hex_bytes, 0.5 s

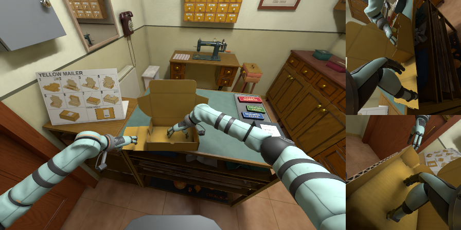R 28 553 399, -2 100 1, -100 -2 4, 81, tips 13 -7 103, 18 89 104, 3 90 105. L -213 520 318, -12 95 29, -83 6 -56, 62, tips 13 -2 105, 18 -77 106, 3 -77 105. Base. Head 0 40. Camera 566, 0 70 72, 100 0 0

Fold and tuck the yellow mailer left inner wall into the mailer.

8008008008008008000288008008008008008007FE80E80C7CF8E47F579761BC3D3C58018017F38008007F37FF8037F3800800800800800
